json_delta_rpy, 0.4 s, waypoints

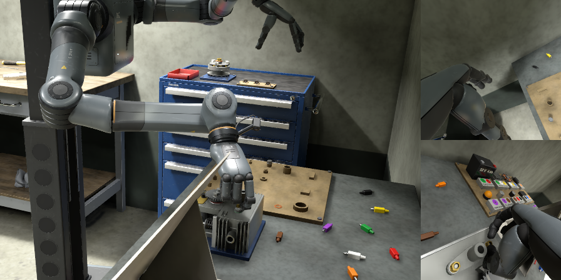R 521 -541 84, 4 -4 -100, 33 -94 5, 4, tips 17 32 107, 25 59 109, 6 44 64, -14 43 57. L 608 -12 362, 0 0 -100, -100 0 0, 96, tips 17 13 122, 29 -106 123, 6 -107 125, -18 -107 121. Base. Camera 524 -1417 522, -7 95 -32, 99 9 4

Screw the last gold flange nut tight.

{"right": {"position": {"x": 1.9, "y": 0.4, "z": 1.2}, "rotation": {"roll": 0.3, "pitch": -0.3, "yaw": 49.9}, "thumb": {"thumb_x": 0.1, "thumb_y": 0.3, "thumb_z": 0.0}, "index": {"index_x": 0.0, "index_y": 1.6, "index_z": 0.0}, "middle": {"middle_x": 0.0, "middle_y": -0.6, "middle_z": 8.0}, "ring": {"ring_x": 0.1, "ring_y": -2.1, "ring_z": 7.3}}, "left": {"position": {"x": -1.6, "y": -0.4, "z": 0.9}, "rotation": {"roll": 0.0, "pitch": -0.1, "yaw": 0.0}}}
